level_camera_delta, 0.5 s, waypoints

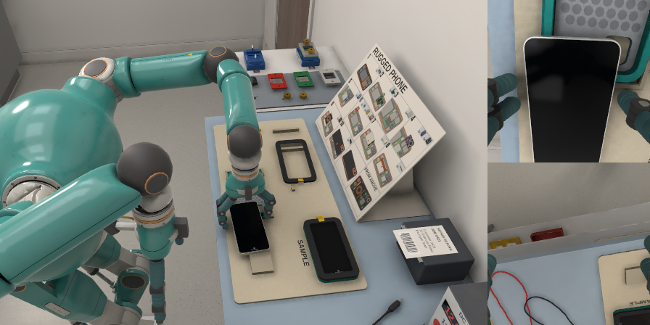R -133 624 430, 0 100 0, 1 0 100, 126, tips 0 -75 146, 12 74 147, -12 74 147. L 0 806 713, 1 100 0, 98 -1 18, 88, tips 0 53 145, 12 -52 146, -12 -52 147. Base. Camera 834, 0 66 75, 100 1 0

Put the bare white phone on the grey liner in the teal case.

L500500500500500500485t500493500i500509500m500509500 B500500500
